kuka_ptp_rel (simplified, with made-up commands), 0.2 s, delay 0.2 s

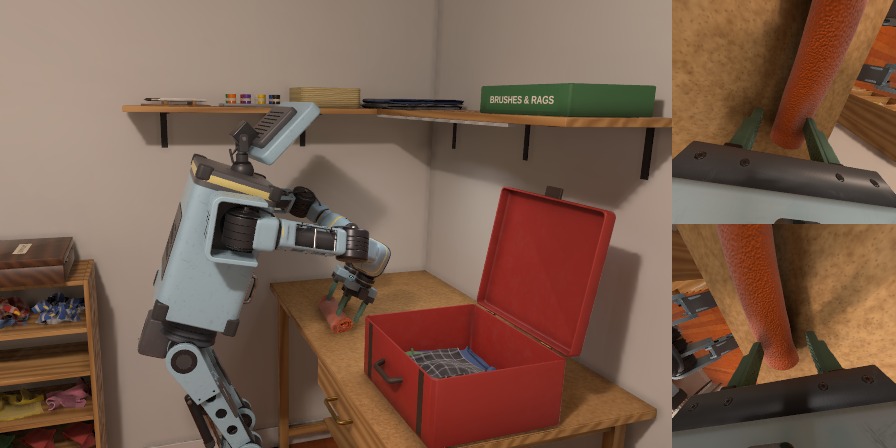R joints 98 -2 -112 59 -66 80 -33, 431 26 44, -43 0 -90, 90 -1 -43, 60. L joints 103 28 -118 79 112 -77 -47, 442 198 39, -44 0 -90, -90 0 44, 57. Torso joints 466. Base. Camera -142 -1782 767, 27 94 -21, 96 -28 2

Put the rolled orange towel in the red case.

R: PTP_REL {A1 2.82, A2 1.01, A3 -1.65, A4 4.69, A5 -0.46, A6 -3.25, A7 2.81}
R: GRIP(63.1)
L: PTP_REL {A1 0.34, A2 0.12, A3 0.06, A4 0.34, A5 -0.03, A6 -0.07, A7 0.23}
SET_torso({t1 -1.1})
